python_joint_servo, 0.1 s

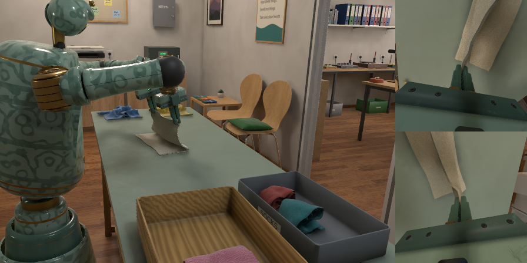R joints 112 13 -96 99 113 -95 16, 508 14 129, 25 7 -96, 95 15 26, 3. L joints 90 61 -73 126 112 -116 21, 474 267 117, 27 5 -96, -95 -16 -27, 3. Torso joints 245. Base. Camera 148 -1268 469, 32 91 -28, 95 -32 2
right.servo_j([1.951, 0.226, -1.682, 1.724, 1.973, -1.661, 0.283])
right.gripper.move(0.003)
left.servo_j([1.572, 1.060, -1.278, 2.201, 1.961, -2.021, 0.364])
left.gripper.move(0.003)
torso.move(0.245)
base.move(0.000, 0.000, 0.000)

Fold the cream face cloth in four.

right.servo_j([1.954, 0.203, -1.662, 1.625, 1.999, -1.679, 0.211])
right.gripper.move(0.000)
left.servo_j([1.601, 1.028, -1.266, 2.115, 1.988, -2.041, 0.321])
left.gripper.move(0.001)
